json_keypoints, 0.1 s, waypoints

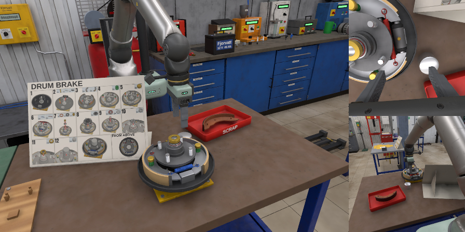R 626 74 154, 0 0 -100, -100 7 0, 74. Camera 1232 -169 487, -84 31 -44, 37 93 -6
{"arm": {"points": [625.8, 74.2, 274.4, 672.6, 70.4, 154.5, 579.3, 77.3, 154.3]}}

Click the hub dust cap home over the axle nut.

{"arm": {"points": [583.2, 101.9, 232.6, 629.6, 104.0, 112.5, 536.1, 99.1, 112.8]}}
